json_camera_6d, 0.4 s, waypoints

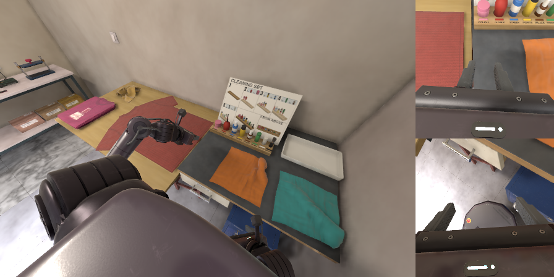R 99 351 523, -28 19 94, 96 2 28, 110. L -69 -13 678, 42 6 90, 80 45 -40, 34. Base. Head 38 48. Camera 645, 0 -67 -75
{"right": {"position": [0.099, 0.351, 0.523], "rotation": [-0.034, -0.981, 0.191, 0.959, 0.022, 0.283], "gripper": 0.110}, "left": {"position": [-0.069, -0.013, 0.678], "rotation": [0.430, -0.891, -0.146, 0.798, 0.451, -0.401], "gripper": 0.034}, "base": [0.000, 0.000, 0.000], "head": [0.667, 0.841]}

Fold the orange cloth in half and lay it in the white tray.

{"right": {"position": [0.141, 0.309, 0.542], "rotation": [0.034, -0.998, 0.058, 0.990, 0.041, 0.137], "gripper": 0.070}, "left": {"position": [-0.040, 0.042, 0.666], "rotation": [0.473, -0.868, -0.148, 0.761, 0.488, -0.428], "gripper": 0.037}, "base": [0.000, 0.000, 0.002], "head": [0.666, 0.841]}
